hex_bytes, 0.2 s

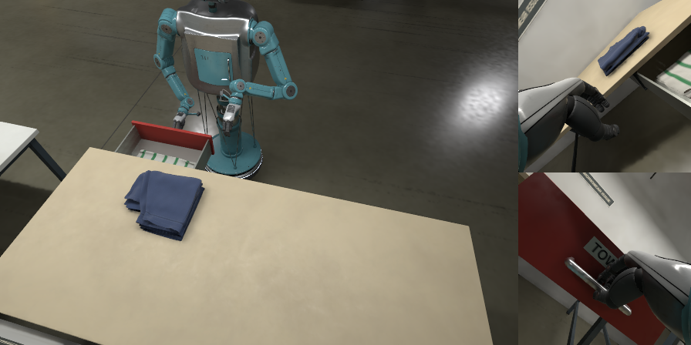R -481 1254 1231, -18 70 -69, -18 -72 -68, 5, tips 16 32 124, 24 51 125, 4 53 124. L -147 1049 1057, -5 98 -20, 23 21 95, 40, tips 15 -20 124, 21 -74 125, 4 -74 125. Base. Camera 1951, 0 80 60, 100 -1 0

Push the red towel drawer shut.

800800800800800800FFF8008008008008008008008008008008008008008008009558008008008008008008008008008717F4800
